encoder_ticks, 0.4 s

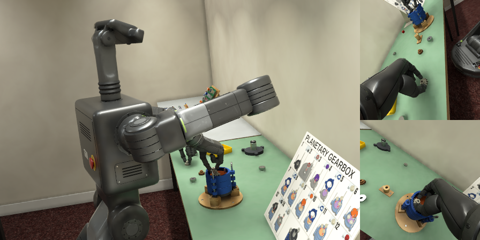R joints 104 12 -110 135 -129 92 -37, 331 10 121, 8 19 -98, 98 -21 4, 5, tips 15 34 124, 16 63 126, 6 44 67, -10 41 60, -22 41 54. L joints 65 76 -81 89 126 -61 -83, 402 376 23, 1 -5 -100, -19 98 -5, 8, tips 15 -30 124, 15 -62 126, 6 -44 74, -10 -41 66, -21 -39 59. Torso joints 292. Base. Camera -279 -1111 628, 40 88 -24, 89 -44 -12
3232,2189,801,3583,584,3092,1624,5,15,34,124,16,63,126,6,44,67,-10,41,60,-22,41,54,2789,2911,1122,3057,3479,1354,1101,8,15,-30,124,15,-62,126,6,-44,74,-10,-41,66,-21,-39,59,292,0,0,2048

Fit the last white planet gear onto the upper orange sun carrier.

3273,2230,838,3577,649,3085,1574,19,15,24,124,14,71,126,6,43,71,-10,40,63,-22,41,56,2788,2911,1121,3057,3479,1355,1101,0,15,-36,124,16,-55,126,6,-44,73,-10,-41,65,-21,-39,59,292,0,0,2048
